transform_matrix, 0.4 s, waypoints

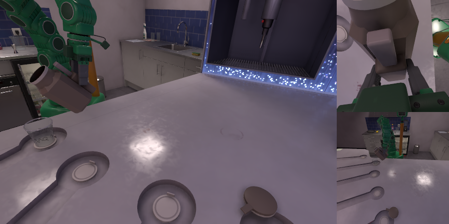R 413 309 1145, 13 -13 -98, -70 -71 -1, 52. Camera 1024 631 1370, -87 1 -49, -1 100 4
matrix: 0.697 -0.704 0.135 0.413 -0.693 -0.710 -0.125 0.309 0.184 -0.006 -0.983 1.145; gripper: 0.052

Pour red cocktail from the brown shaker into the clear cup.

matrix: 0.700 -0.711 -0.074 0.414 -0.706 -0.704 0.080 0.291 -0.108 -0.003 -0.994 1.124; gripper: 0.042
